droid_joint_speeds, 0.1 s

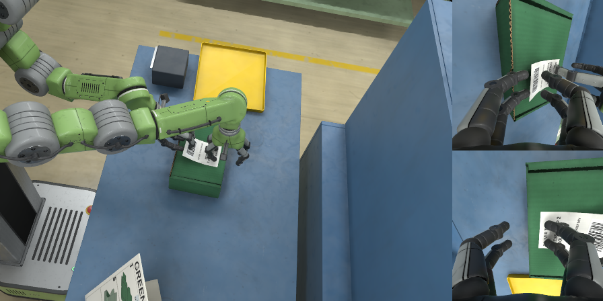R joints -30 66 -6 28 147 100 3, 640 112 914, 9 1 -100, -99 6 -9, 57, tips 18 -37 146, 18 36 145, -18 38 146, -18 -37 146. L joints -15 -32 51 95 141 98 -17, 501 124 926, 56 1 -83, 83 -3 56, 20, tips 19 30 146, 18 -6 147, -18 -2 146, -18 32 144. Torso joints 748. Base. Camera 555 -567 2064, 6 52 -85, 99 11 13

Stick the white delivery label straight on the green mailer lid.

[0.00, 0.00, 0.00, 0.00, 0.00, 0.00, 0.00, 0.53, 0.000, 0.000, 0.000, 0.000, 0.000, 0.000, 0.000, 0.000, 0.000, 0.000, 0.000, 0.000, 0.00, 0.00, 0.00, 0.00, 0.00, 0.00, 0.00, 0.83, 0.000, 0.000, 0.000, 0.000, 0.000, 0.000, 0.000, 0.000, 0.000, 0.000, -0.010, 0.010, 0.000, 0.000, 0.000, 0.00]
